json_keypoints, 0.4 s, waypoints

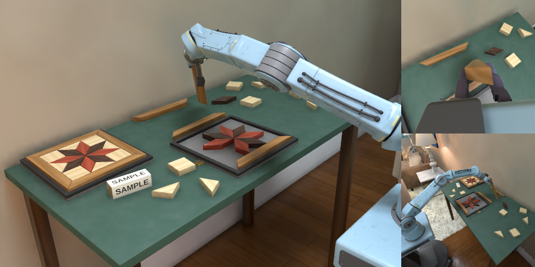R 874 -23 216, 66 -45 -60, -40 -89 23, 29. Base. Camera -181 957 659, 65 -62 -44, -70 -71 -4
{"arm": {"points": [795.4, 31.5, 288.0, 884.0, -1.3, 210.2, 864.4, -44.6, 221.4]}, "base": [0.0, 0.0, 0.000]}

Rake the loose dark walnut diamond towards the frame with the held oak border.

{"arm": {"points": [810.0, -24.6, 275.3, 899.4, -76.8, 211.3, 876.1, -109.3, 218.2]}}
